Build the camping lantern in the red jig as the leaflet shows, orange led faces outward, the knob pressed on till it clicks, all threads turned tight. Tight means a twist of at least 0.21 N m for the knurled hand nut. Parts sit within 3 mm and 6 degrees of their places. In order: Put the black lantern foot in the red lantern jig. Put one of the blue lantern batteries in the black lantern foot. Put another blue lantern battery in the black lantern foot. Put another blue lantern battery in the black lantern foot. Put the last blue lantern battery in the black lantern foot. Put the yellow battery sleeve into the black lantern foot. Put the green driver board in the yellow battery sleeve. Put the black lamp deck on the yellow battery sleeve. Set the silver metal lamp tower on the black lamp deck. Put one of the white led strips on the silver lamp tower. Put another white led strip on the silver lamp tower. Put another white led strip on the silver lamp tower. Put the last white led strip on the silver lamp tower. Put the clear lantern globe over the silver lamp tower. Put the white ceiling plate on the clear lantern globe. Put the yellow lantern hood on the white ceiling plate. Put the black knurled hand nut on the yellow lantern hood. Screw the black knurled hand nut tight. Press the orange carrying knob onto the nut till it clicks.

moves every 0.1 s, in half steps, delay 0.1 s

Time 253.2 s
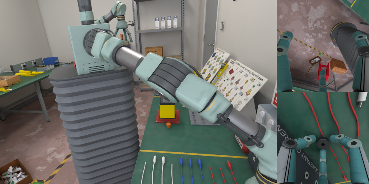C522 R570633323499600500457499590039t500472647i524514646m476514647e517537351 L467528599500600500576500435142t500582647i571459647m429459647e406503611

Rt500505500i496498500m504497500
Rt500505500i496498500
Rt500505500i496498500m504497500
Rt500505500i496497500m504498500
Rt500505500i496497500m504498500
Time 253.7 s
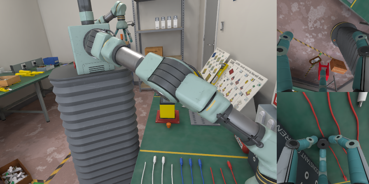C522 R570633323500600500457500590030t500478647i520512646m480511647e517537351 L467528599500600500576500435142t500582647i571459647m429459647e406503611

Rt500502499i498499499m502499499
Rt500505498i494496497m507496497
Rt500507496i492495495m509495495
Ri492495496
Rm508495496
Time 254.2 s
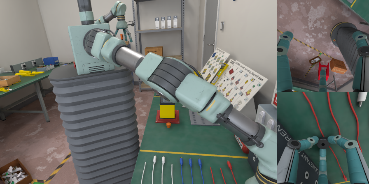C522 R570633323500600500457500590026t500480647i518511646m481511647e517537351 L467528599500600500576500435142t500582647i571459647m429459647e406503611

hold
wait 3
R498496504
hold
hold
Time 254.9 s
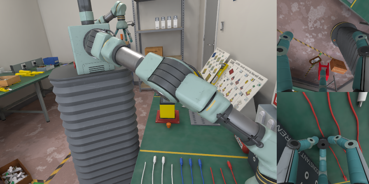C522 R570633323499600500457500590026t500480646i518511646m482510646e517537351 L467528599500600500576500435142t500582647i571459647m429459647e406503611

R498496502
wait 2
R494474501500496500500
R490448503500486500500
R477412510500464498500
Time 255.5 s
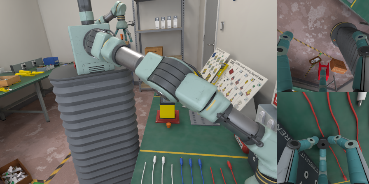C522 R570632324499600500457500590026t500480646i518511646m482510646e517536350 L467528599500600500576500435142t500582647i571459647m429459647e406503611

R466388518500442500500
R456378534500422500500
R455380549500412500500
R455392564500408500500
